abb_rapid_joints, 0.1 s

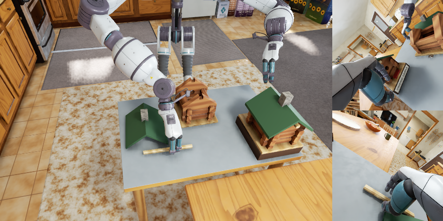R joints 113 22 -118 80 53 -42 73, 872 -19 38, 0 0 -100, 98 18 0, 32, tips 21 32 153, 30 85 155, 6 84 154. L joints -5 61 25 132 48 -51 5, 555 442 173, 31 14 -94, -89 38 -24, 36, tips 22 -30 153, 30 -86 154, 5 -86 154. Torso joints 471. Base. Camera 1473 -38 823, -72 -2 -69, -2 100 0
T_ROB_R: MoveAbsJ [112.8,22.5,-118.3,79.9,53.2,-41.9,72.7], vmax, fine, tool0;
T_ROB_R: g_MoveTo 31.9;
T_ROB_R: Set_thumb [21.2,32.2,153.1];
T_ROB_R: Set_index [29.9,84.6,154.8];
T_ROB_R: Set_middle [5.7,84.2,154.4];
T_ROB_L: MoveAbsJ [-5.5,61.1,25.1,132.1,48.2,-51.2,4.5], vmax, fine, tool0;
T_ROB_L: g_MoveTo 35.8;
T_ROB_L: Set_thumb [21.7,-29.9,153.4];
T_ROB_L: Set_index [29.6,-86.0,154.3];
T_ROB_L: Set_middle [5.3,-86.2,153.9];
Set_torso [470.9];
Set_base [0.0,0.0,0.0];

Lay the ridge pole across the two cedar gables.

T_ROB_R: MoveAbsJ [112.6,22.3,-118.3,79.6,53.0,-41.8,72.7], vmax, fine, tool0;
T_ROB_R: Set_thumb [21.1,32.3,153.1];
T_ROB_R: Set_index [29.8,84.9,154.8];
T_ROB_R: Set_middle [5.7,84.8,154.4];
T_ROB_L: g_MoveTo 35.9;
T_ROB_L: Set_thumb [21.8,-29.9,153.5];
T_ROB_L: Set_index [29.6,-86.7,154.3];
T_ROB_L: Set_middle [5.3,-86.1,153.9];
